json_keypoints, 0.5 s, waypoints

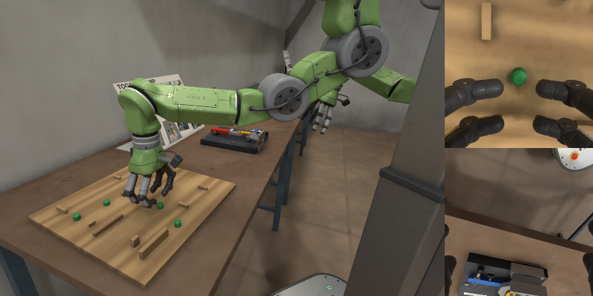R 370 -97 111, 15 31 -94, -91 42 0, 126, tips 18 -74 147, 18 74 147, -18 74 147, -18 -74 147. L 206 568 32, 0 0 -100, -67 74 0, 26, tips 19 21 131, 18 -21 131, -18 -21 131, -18 21 131. Base. Camera -330 617 391, 84 -38 -39, -40 -91 1
{"right": {"points": [352.6, -134.1, 224.0, 436.8, -127.2, 111.7, 304.1, -66.1, 111.1], "thumb": [18.4, -73.8, 146.7], "index": [18.4, 73.6, 146.7], "middle": [-18.4, 73.6, 146.7], "ring": [-18.4, -73.7, 146.7]}, "left": {"points": [205.8, 568.0, 152.3, 190.6, 584.6, 32.3, 221.3, 550.5, 32.4], "thumb": [18.6, 21.2, 130.9], "index": [18.4, -20.7, 130.5], "middle": [-18.4, -20.8, 130.6], "ring": [-18.4, 21.0, 130.7]}, "base": [0.0, 0.0, 0.000]}

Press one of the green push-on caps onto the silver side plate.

{"right": {"points": [352.6, -134.1, 224.0, 436.7, -127.2, 111.7, 304.0, -66.1, 111.2]}, "left": {"points": [206.7, 568.4, 133.9, 191.4, 585.0, 13.8, 222.3, 550.8, 13.9], "thumb": [18.6, 21.1, 130.9], "index": [18.4, -20.7, 130.4], "middle": [-18.4, -20.5, 130.5], "ring": [-18.4, 21.1, 130.6]}, "base": [-0.1, 0.0, 0.000]}
